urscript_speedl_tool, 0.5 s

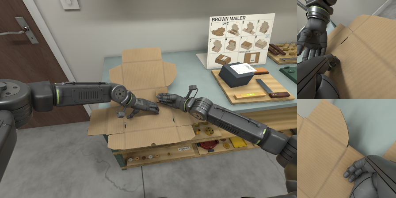R 54 477 437, -97 3 22, 19 63 75, 48, tips 13 9 105, 18 70 105, 3 70 105, -10 70 102, -23 72 92. L -26 548 371, 2 100 1, -98 2 -19, 81, tips 13 32 88, 18 -110 89, 3 -112 90, -11 -111 88, -26 -106 69. Base. Head -8 49. Camera 545, 0 75 66, 100 0 0

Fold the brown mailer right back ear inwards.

speedl(in_tool([0.003, -0.024, -0.059, 0.21, -0.12, 0.26]), a=5) # right
rq_move(100) # right
set_thumb([0.000, 0.000, 0.000]) # right
set_index([0.000, 0.000, 0.000]) # right
set_middle([0.001, 0.002, 0.000]) # right
set_ring([0.000, 0.000, 0.000]) # right
set_little([0.000, 0.000, 0.000]) # right
speedl(in_tool([0.000, 0.000, 0.000, 0.00, 0.00, 0.00]), a=5) # left
rq_move(0) # left
set_thumb([0.000, 0.000, 0.000]) # left
set_index([0.000, 0.000, 0.000]) # left
set_middle([0.001, 0.004, 0.002]) # left
set_ring([0.000, 0.000, 0.000]) # left
set_little([0.000, 0.000, 0.000]) # left
set_base([0.000, 0.000, 0.000])
set_head([0.00, 0.00])
